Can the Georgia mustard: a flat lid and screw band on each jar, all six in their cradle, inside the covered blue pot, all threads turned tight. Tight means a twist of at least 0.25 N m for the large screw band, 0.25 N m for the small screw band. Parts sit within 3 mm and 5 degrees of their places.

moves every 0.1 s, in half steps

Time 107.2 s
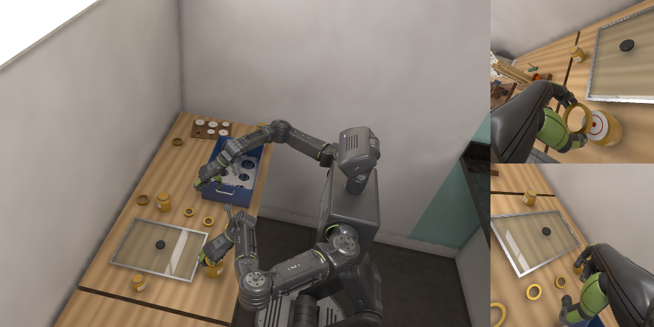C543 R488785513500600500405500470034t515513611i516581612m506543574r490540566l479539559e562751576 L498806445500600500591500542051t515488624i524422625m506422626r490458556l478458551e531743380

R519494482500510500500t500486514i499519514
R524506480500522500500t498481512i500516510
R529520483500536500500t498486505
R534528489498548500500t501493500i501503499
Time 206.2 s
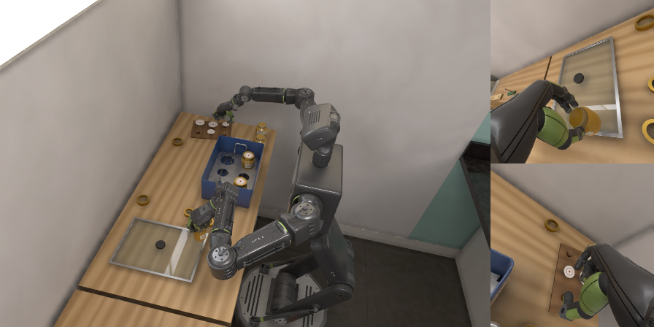C543 R495802655500600499406500534027t516517608i516574607m506544574r490540566l479539559e593745637 L485806483500600500595500530033t516477624i523429625m506431625r490457556l478458551e506760414

R446530556502562500500 L587510564e459468588
R449536551502562502500i500501500 L584510562e462460602
R454548544502560502500 L581508559e469460610
R463556536502552502500 L572512551e478462602
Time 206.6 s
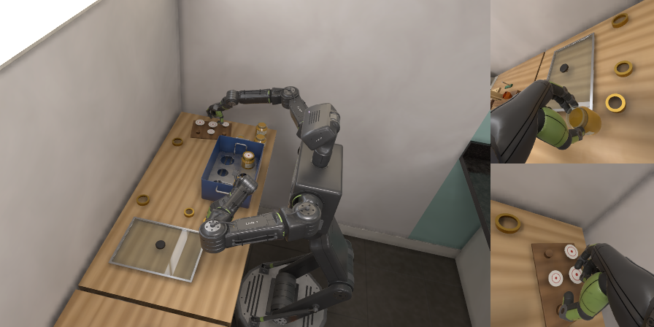C543 R484811666500600499430501571027t516518607i516576607m506544574r490540566l479539560e575743633 L502809497500600500595500530033t516477624i523429625m506431625r490457556l478458551e498753435

R475560526502540500500 L557520539e488464590
R486554513502524500500 L538530525e494474569
R495538503502512502500 L520538510e499486543
R500522500 L506534501t501472492e500492522
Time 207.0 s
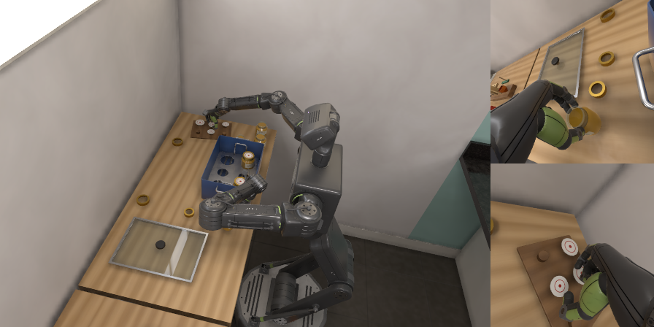C543 R480823670500600499445500584027t516518607i516576607m506544574r490540566l479539560e564748629 L511816504500600500595500530033t516477624i523429625m506431625r490457556l478458551e496747450

R504510497502502500500 L502526498500500500500e499496515
L502512498e500492510
L502504498
hold
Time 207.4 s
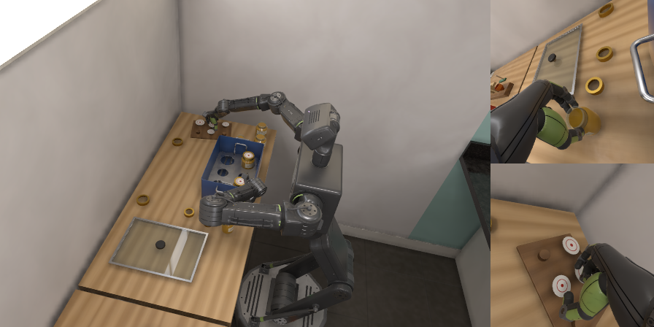C543 R480825670500600500446500584027t516518607i516576607m506544574r490540566l479539560e563749629 L511820504500600500595500531033t514478624i523429625m506431625r490457556l478458551e496746452

hold
hold
R503510493 Lt501485497i499508499m500507498
R505522493 Lt500501500i500501500m500501500
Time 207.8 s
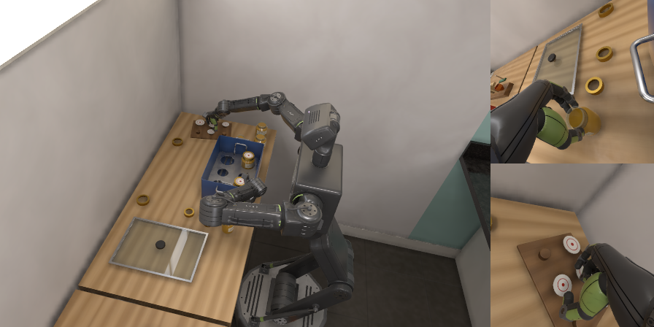C543 R480826670500600500446500584027t516518607i516576607m506544574r490540566l479539560e563749629 L511820504500600500595500530034t514478624i523429626m506430625r490457556l478458551e496746452

R505530493500498500500 Lt500502500i500498500m500498500
R503528495 Lt500504500i500496500m500496500
R501524496 Lt500509500i500489500m500489500r500501502l500501501
R501516496 L502496498t501511500i500488500m500486500r500500504l501502505
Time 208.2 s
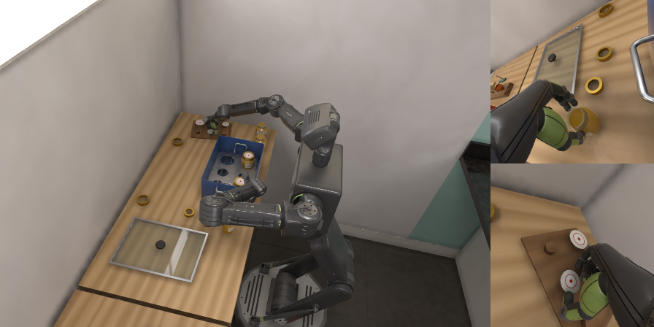C543 R480833669500600500445500584027t516518607i516576607m506544574r490540566l479539560e562752628 L511820504500600500595500530049t514486625i524421626m506422626r490458557l478459551e496746452

R504506497 L502482498t501507500i500493500m500491500r500501504l500501504
L502466498r500503504l501502504
L502460498r500502504l501501504
L502464498r500501505l501500504e502460500
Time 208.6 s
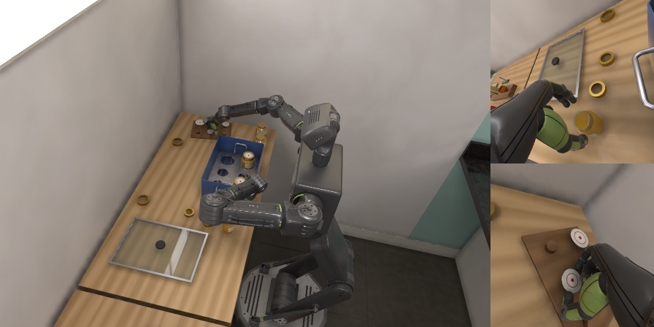C543 R481833670500600500445500584027t516518607i516576607m506544574r490540566l479539560e562753628 L511814504500600500595500530059t515490625i524417626m506416625r490460563l479461557e496743451

L502480498t500499500e503468505
Ll500500502
hold
L502498498
Rt501505500i501495500
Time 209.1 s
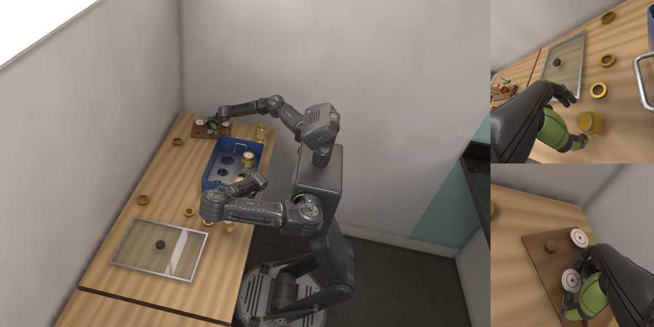C543 R481833670500600500445500584027t516518607i516576607m506544574r490540566l479539560e562753628 L511812504500600500595500530059t515490625i524417626m506416625r490460566l479461560e497739452

R501496496
R501496496502502500500i501495500
Rt500499500i500498500
Rt500500499i500498499m500500499r500500499l500500499
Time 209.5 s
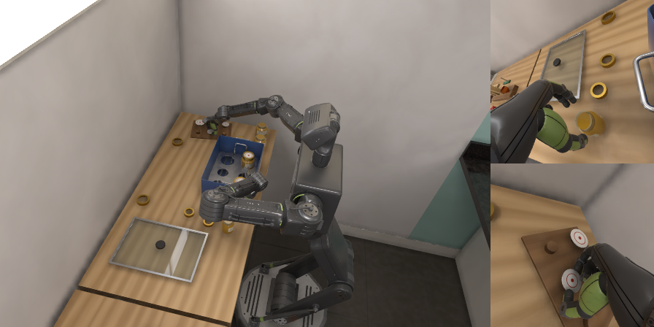C543 R480833669500600500446500584022t517520607i517571608m506544574r490540566l479539560e561753628 L511812504500600500595500530059t515490625i524417626m506416625r490460566l479461560e497739452

Rt500502499i500497499m500500497r500500497l500500497
Rl501500497
Rt500504499i501496499m500500497r500500497
Rm500500497r500500497l501501498
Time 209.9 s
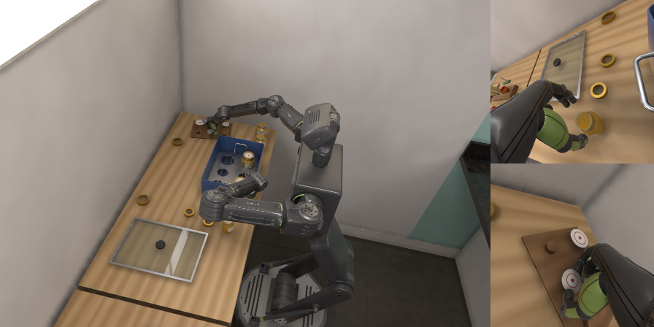C543 R480833669500600501446500584022t517521607i517571608m506544570r490540563l479539557e561753628 L511812504500600500595500530059t515490625i524417626m506416625r490460566l479461560e497739452

Rm500500497l500500498
Ri500495499m500500497r500500497l500500498
Rm500500497l500500498
hold
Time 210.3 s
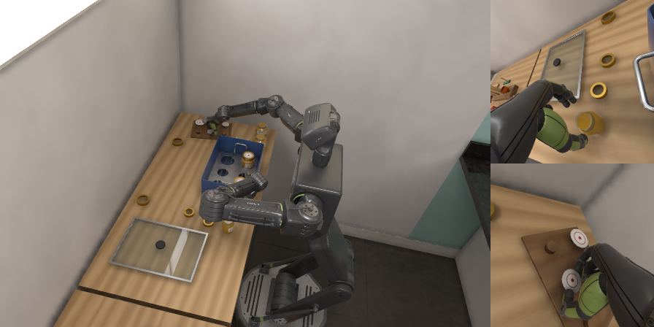C543 R480833669500600501446500584021t517521607i517571608m506544567r490540559l479540554e561753628 L511812504500600500595500530059t515490625i524417626m506416625r490460566l479461560e497739452

Rm500501498r500501498l500501498
hold
R504496497 L501496496
R504480497m500500499r499502499 L494482493
R502460498 L487466484
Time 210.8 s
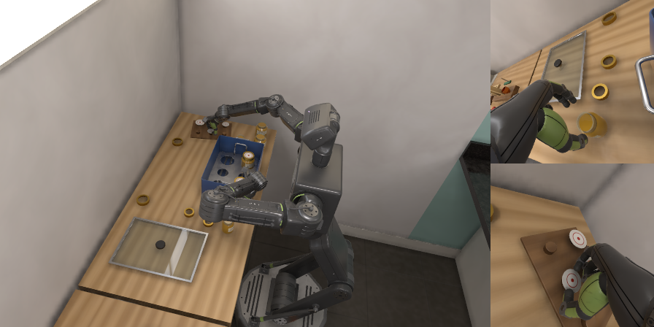C543 R481831670500600501446500584022t517521607i517571608m506545565r490542557l478541552e562752628 L510810503500600500595500530059t515490625i524417626m506416625r490460566l479461560e497738450

R503434493500498500500 L469454468
R503416485 L453450450
R507406464500494500500 L441446441
R511406443500490500500e533458514 L434446436
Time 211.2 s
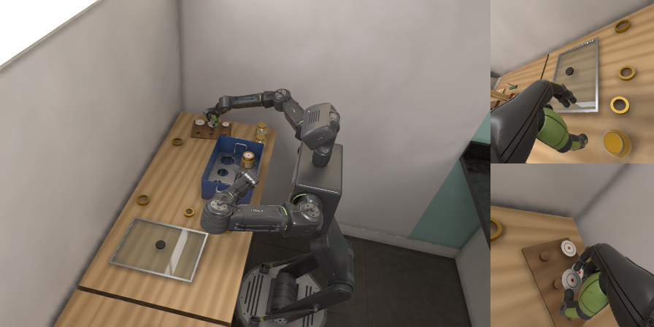C543 R481814665500600501443499582022t517521607i517571608m506545564r490542557l478541552e568746631 L499799493500600500595500530059t515490625i524417626m506416625r490460566l479461560e500731433

R515420423500486500500 L432444436500498500500
R516438409500484498500 L435446440
R518456400500480498500 L442452447e537482431
R519470392498478500500 L452460453e532486448
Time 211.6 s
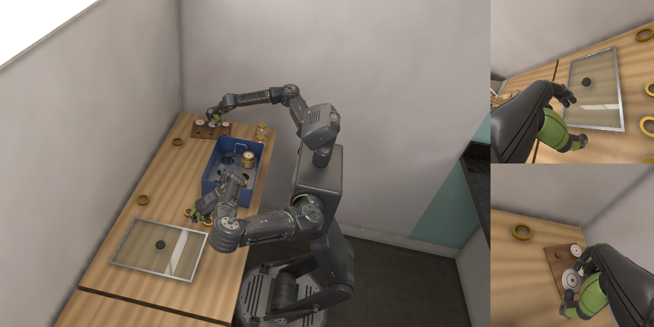C543 R484802645500600501433499574022t517521607i517571608m506545564r490542557l478541552e576740634 L486789481500600500595500531059t515490625i524417626m506416625r490460566l479461560e508726414

R520482390498478500500 L465470466
R520488388500480498500 L477480476
R518494386500480498500e493492497 L489490486
R518496386498478500500e487490495
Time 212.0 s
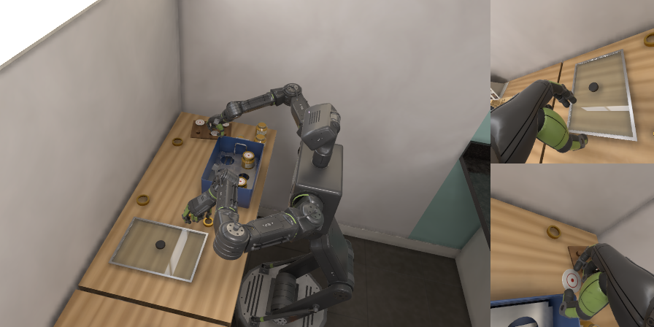C543 R488800621500600501422499563022t517521607i517571608m506545564r490542557l478541552e578739634 L481785477500600500595500531058t515490625i524417626m506416625r490460566l479461560e512725408

R520496388498478500500 L502498498
R520498388500478498500
R520496388500478498500
R520496388500480498500e460486486
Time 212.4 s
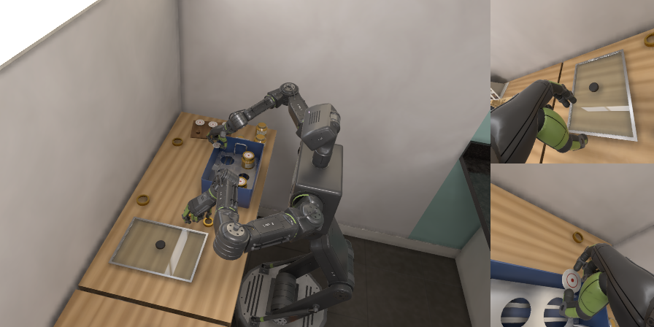C543 R492800598500600501413500550022t517521607i517571608m506545564r490542557l478541552e574737633 L481785477500600500595500531058t515490625i524417626m506416625r490460566l479461560e512725408

R518496388500480500500t498503499i501494497e451484479
R518498388500478500500e446486476
R520496388498478500500e443488473
R520498388498478500500e438488468
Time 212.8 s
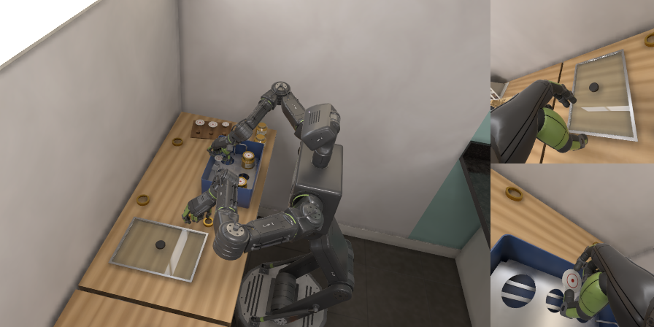C543 R496799574500600501407500536022t516521607i517571608m506545564r490542557l478541552e563734628 L481785477500600500595500531058t515490625i524417626m506416625r490460566l479461560e512725408

R520498388500480500500e430486459
R520496388500480500500e426488450
R520496388500478498500e427488443
R518496388500478498500e428490437
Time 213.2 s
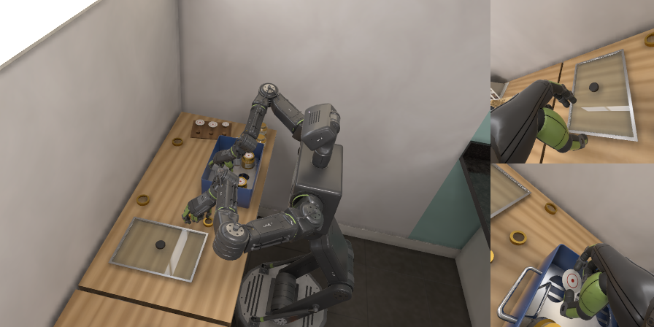C543 R500799550500600501402500521022t516521607i517571608m506545564r490542557l478541552e548731617 L481785477500600500595500531058t515490625i524417626m506416625r490460566l479461560e512725408

R520498390498478500500e430494427
R520500390498480500500e433496424
R520504390500480500500e434502418
R521512392500480500500e441506410
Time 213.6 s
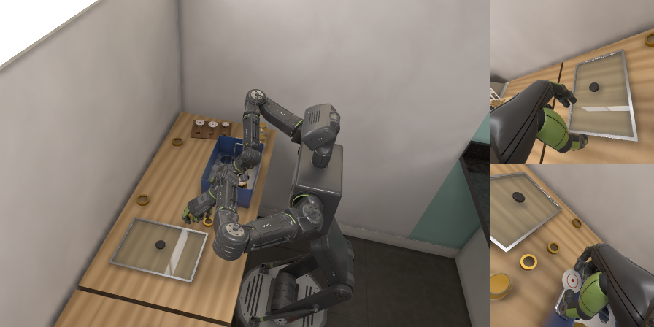C543 R504800526500600501400500505022t516521607i517571608m506545564r490542557l478541552e533730601 L481785476500600500595500531058t515490625i524417626m506416625r490460566l479461560e512725408

R518528398498482500500
R516544409498486500500
R513556432500490500500
R510562459500494500500
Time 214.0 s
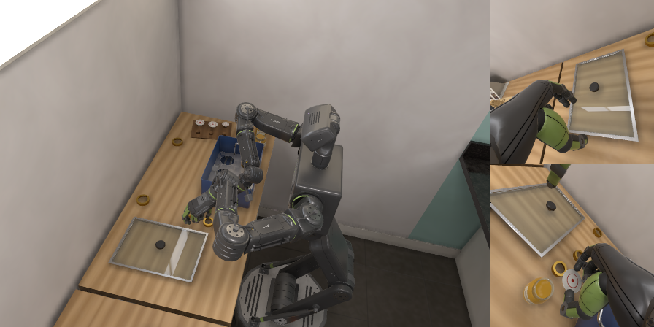C543 R507810508501600501400501496022t516521607i517571608m506545564r490542557l478541552e523737583 L481785476500600500595500531058t515490625i524417626m506416625r490460566l479461560e512725408

R507552482e487534478
R505536495e494520489
R502518500
hold
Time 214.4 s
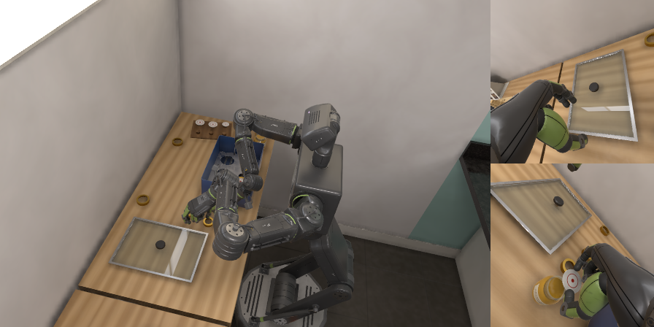C543 R507817506501600501400501496022t516521607i517571608m506545564r490542557l478541552e521742579 L481785476500600500595500531058t515490625i524417626m506416625r490460566l479461560e512725409

hold
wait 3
R503498504 L503498504
R503498505 L503498505
hold
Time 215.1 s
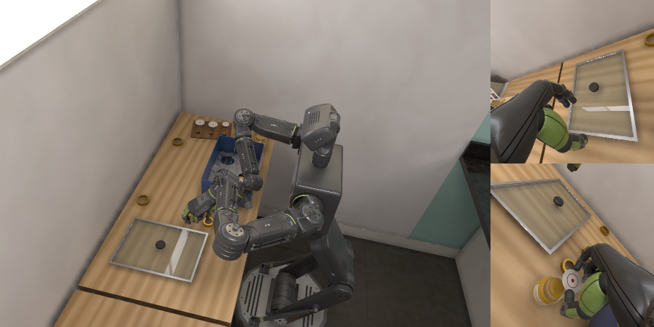C543 R507817507501600501400501495022t516521607i517571608m506545564r490542557l478541552e521742579 L481785477500600500595500531058t515490625i524417626m506416625r490460566l479461560e511725409

L503496504
hold
Rt501503499i501495498
R504500499
R513502493
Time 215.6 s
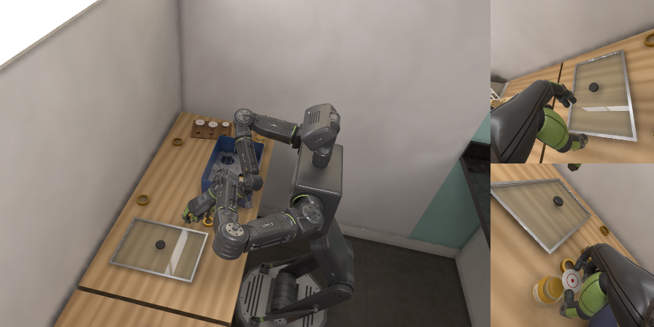C543 R507817507501600501400501496022t517521607i517571607m506545564r490542557l478541552e521742579 L481785477500600500595500531058t515490625i524417626m506416625r490460566l479461560e511725409

R520502486
R521502483
R518504488
R511506496
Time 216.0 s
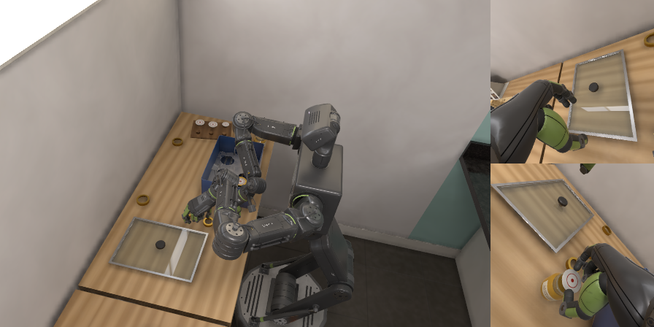C543 R511818504501600501400501496022t517521607i517571607m506545564r490542557l478541552e520744575 L481785477500600500595500531058t515490625i524417626m506416625r490460566l479461560e511725409

R504508501
R502510502
R502510502
R502508502
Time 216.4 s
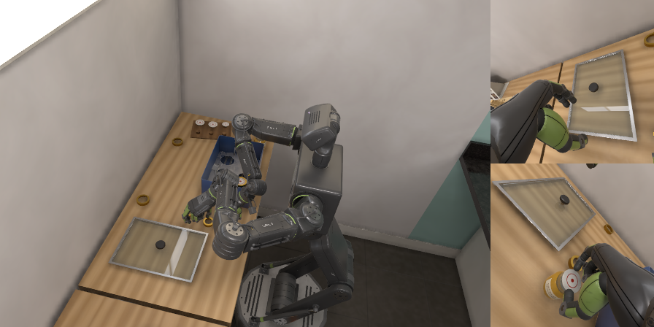C543 R511821503501600501400501496022t517521607i517571607m506545564r490542557l478541552e520746575 L481785477500600500595500531058t515490625i524417626m506416625r490460566l479461560e511725409

R502504502
hold
hold
Rt499502499i500497499
Rt500501500i500499500
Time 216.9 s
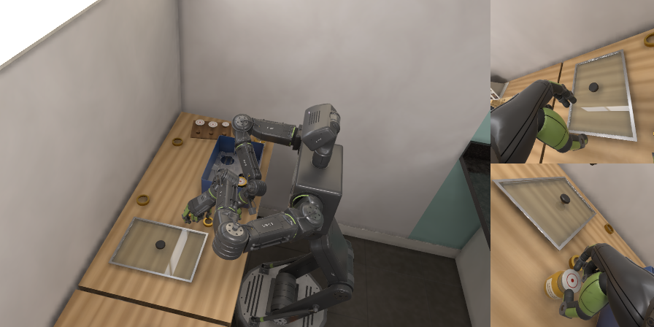C543 R511822503501600501400501495022t517521607i517571607m506545564r490542557l478541552e520746575 L481785477500600500595500531058t515490625i524417626m506416625r490460566l479461560e511725409

Rt500498500i500502500
Rt499496500i500504500
Rt498493501i499507500m500500502r500499501l500500501
Rt499496500m500499505r500500502
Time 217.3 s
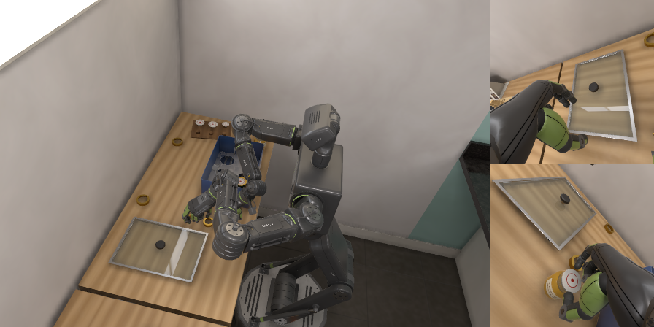C543 R511822503501600501400501496030t515516607i516577608m506545565r490542558l478541553e520747575 L481785477500600500595500531058t515490625i524417626m506416625r490460566l479461560e511725409

Rt500498500m500499507r500498506l501498505
R502496502m500500506
R502482502m500500504r500500504l500500503
R502468502m500500503r500500502l500500503
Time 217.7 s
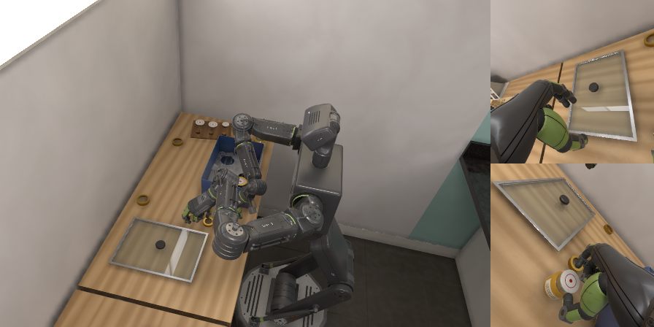C543 R511819503501600501400501496031t516515607i516578608m506544573r490541563l478539557e520746575 L481785477500600500595500531058t515490625i524417626m506416625r490460566l479461560e511725409

R502464502r500500502l500500502e502472508
R502468502r500500502e502476502
R502480502r500500502e501486506 L502498502
Re500492502
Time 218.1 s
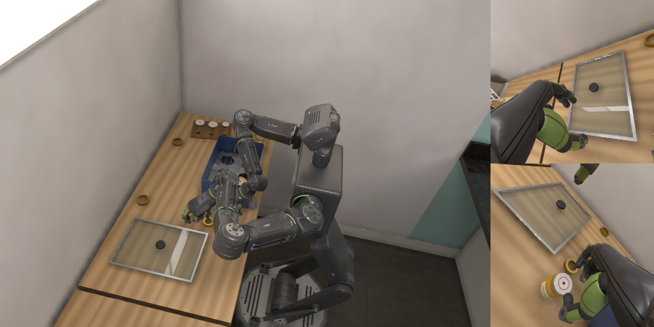C543 R511814504501600501400501496031t516515607i516578608m506544574r490540566l478539559e520741576 L481785477500600500595500531058t515490625i524417626m506416625r490460566l479461560e511725409

hold
hold
hold
hold
R504498499
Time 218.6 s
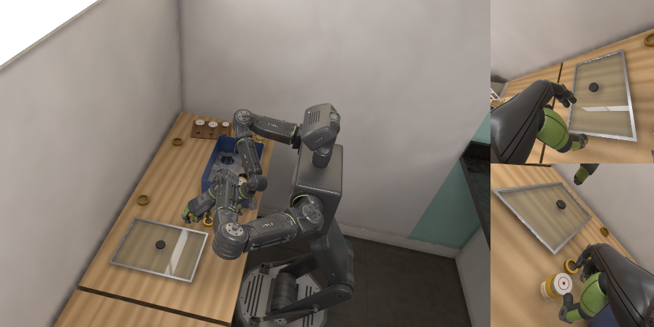C543 R511814504501600501400501496031t516515607i516578608m506544574r490540566l478539559e520741575 L481785477500600500595500531058t515490625i524417626m506416625r490460566l479461560e511725409

hold
hold
hold
B498503500
B492514500
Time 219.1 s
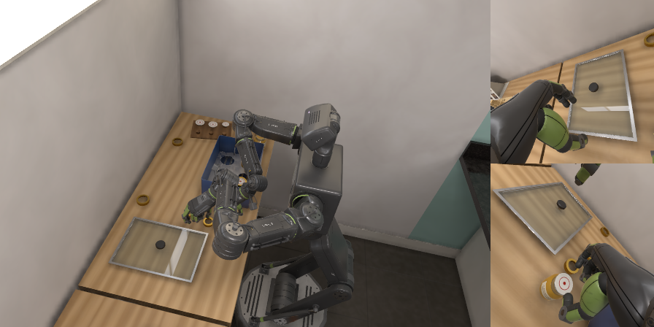C543 R511814503501600500400501495031t516515607i516578608m506544574r490540566l478539559e520741575 L481785477500600500595500531058t515490625i524417626m506416625r490460566l479461560e511725409

B484528499
B477539499
B473544499
B474543500
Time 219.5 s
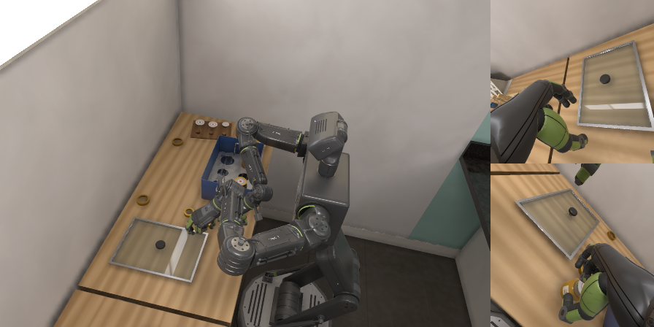C543 R517814487501600501400501496031t516515607i516578608m506544574r490540566l478539559e526741558 L487785461500600500595500531058t515490625i524417626m506416625r490460566l479461560e517725392

B479536500
R497500513498500500500 B487523500
hold
hold
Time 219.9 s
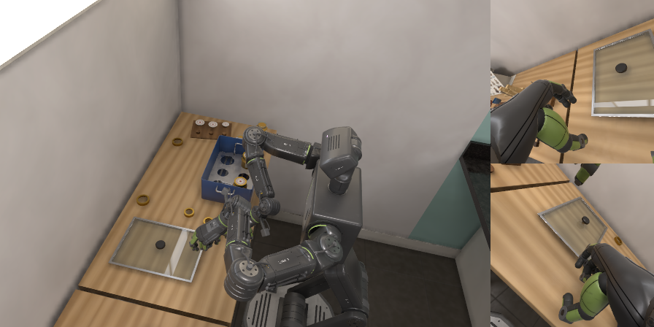C543 R522814474500600501400500496031t516515607i516578608m506544574r490540566l478539559e531741548 L491785447500600501595500531058t515490625i524417626m506416625r490460566l479461560e520725382

hold
hold
hold
hold
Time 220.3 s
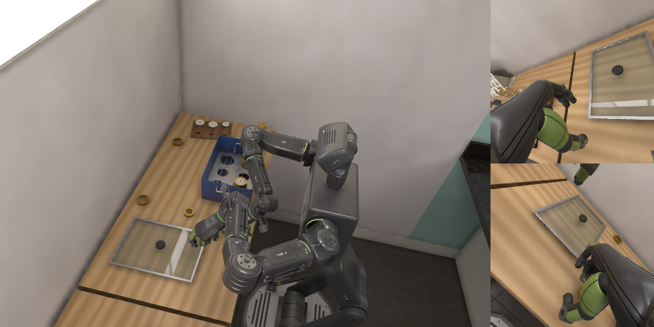C543 R520814477500600500400500496031t516515607i516578608m506544574r490540566l478539559e530741548 L490785450500600500595500531058t515490625i524417626m506416625r490460566l479461560e521725382

hold
hold
hold
hold
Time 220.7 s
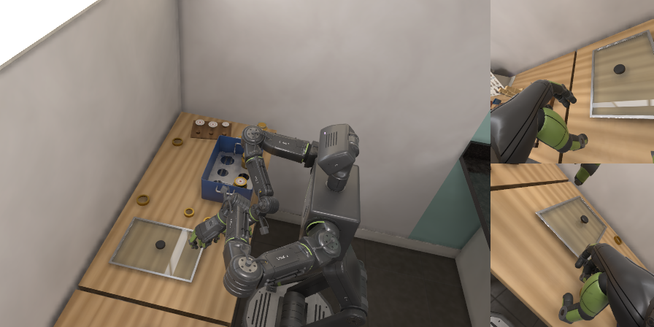C543 R521814476500600500400500496031t516515607i516578608m506544574r490540566l478539559e530741548 L490785449500600500595500531058t515490625i524417626m506416625r490460566l479461560e521725381

R494486509500492500500t499496506i499507510
R487476517500484500500t500492514i500509517
R479480529500470500500t502490515i500507514
R473490536500456500500t501494510
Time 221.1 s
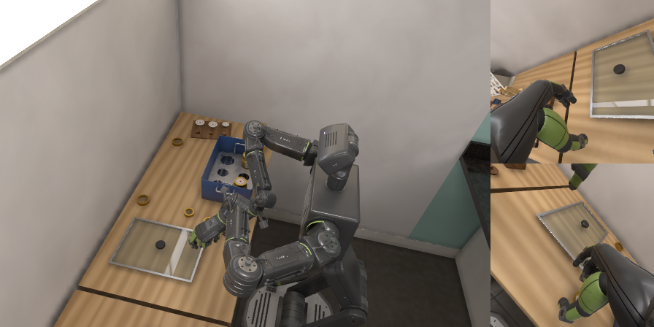C543 R518811479500600501401501483044t516507620i515588623m506544574r490540566l478539559e533738555 L490785449500600500595500531058t515490625i524417626m506416625r490460566l479461560e521725381

R470498541500444500500t499498503i500502501e538480586
R470500541500438500500e542476575
R469500539500436500500t499499500e542474563
R473502536500438498500e536466546
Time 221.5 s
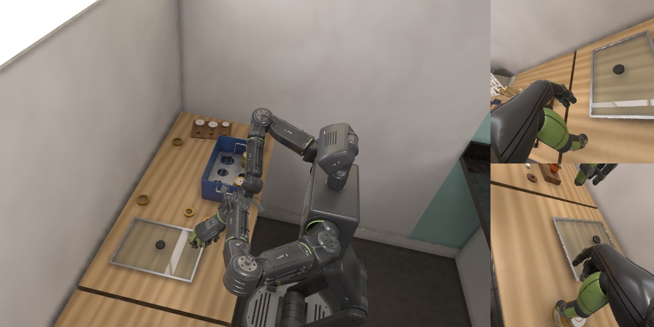C543 R511812487500600501418501443046t515505623i515590624m506544574r490540566l478539559e541733571 L490785450500600500595500531058t515490625i524417626m506416625r490460566l479461560e521725381

R475498530498446500500e525458523
R481498524498456500500e515452501
R482500522500460500500e506440480
R482498520500464500500e503464487
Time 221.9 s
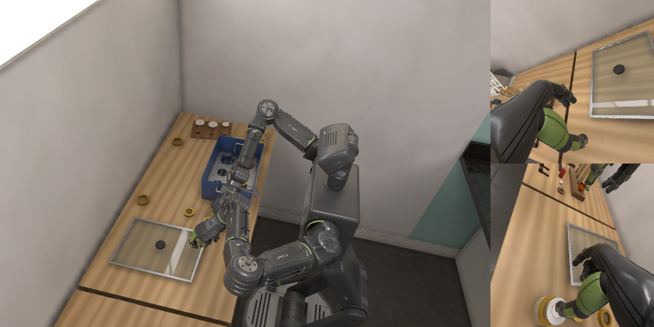C543 R506812493501600501442501418048t515504624i515590624m506544574r490540566l478539559e545723572 L490785449500600500595500531058t515490625i524417626m506416625r490460566l479461560e521725381

R483496518500468500500e503518516 L502498500
R489500517500468500500e507564542
R490500519498468500500e507580542
R485502526500460500500e505590532
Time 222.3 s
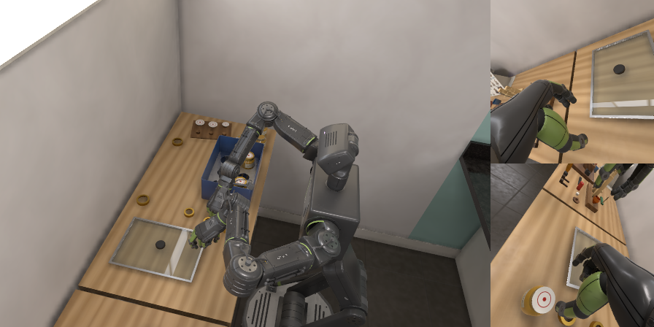C543 R502812497500600500462500407048t515504624i515590624m506544574r490540566l478539559e546731578 L490785449500600500595500531058t515490625i524417626m506416625r490460566l479461560e521725381

R478502531500448500500e502590520
R474506534498438498500e492582500
R472508534498434500500e481560479
R472514534500434500500e471544461
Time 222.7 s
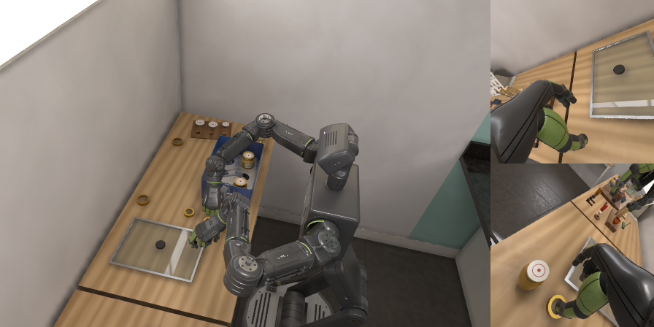C543 R496813504500600500503500400048t515504624i515590624m506544574r490540566l478539559e545748578 L490785449500600500595500531058t515490625i524417626m506416625r490460566l479461560e521725381

R474522532500436500500e470536453
R479526527500442500500e469530447
R484532522500448502500e470530445
R489532515500462502500e476524452
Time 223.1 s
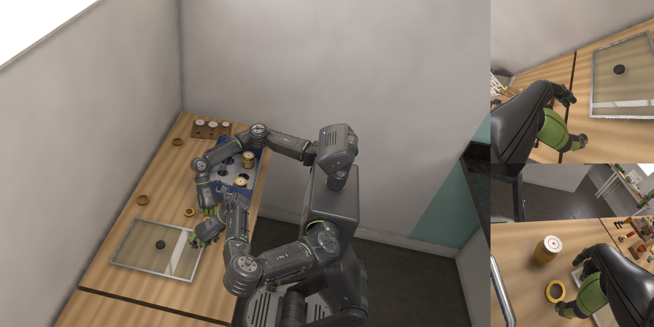C543 R490819510500600499544499410048t515504624i515590624m506544574r490540566l478539559e538755568 L490785449500600500595500531058t515490625i524417626m506416625r490460566l479461560e521725381

R494536509500476500500
R499526506
R501510504502496502500
hold
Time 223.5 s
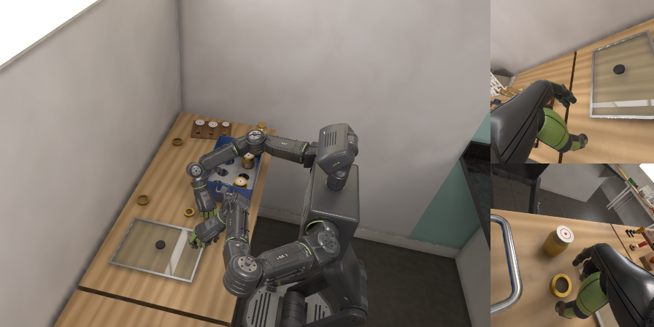C543 R489825512500600500554500416048t515504624i515590624m506544574r490540566l478539559e536758564 L490785449500600500595500531058t515490625i524417626m506416625r490460566l479461560e521725381

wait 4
R502498500
hold
hold
hold
Rt500499500i500501501m500500501
Rt500496501i502505502m499501512
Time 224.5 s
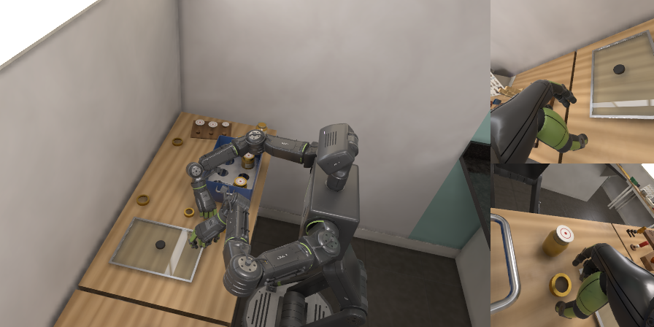C543 R489825511500600500554500416048t515504624i515591624m506544574r490540566l478539559e536758563 L490785449500600500595500531058t515490625i524417626m506416625r490460566l479461560e521725381

Rt500490501i505510501m499509532
Rt500487500i506510500m499538546
Rt500488499i506510499m501559537
Rm501544518
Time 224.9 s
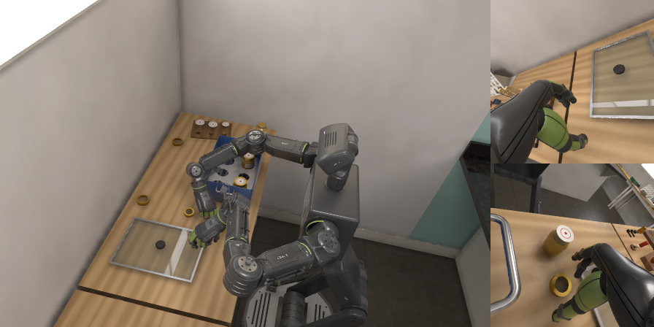C543 R489825511500600500554500416085t515491624i521603625m505578623r490540566l478539559e536758563 L490785449500600500595500531058t515490625i524417626m506416625r490460566l479461560e521725381

Rt500497499m501525501
Rm501511499
hold
hold
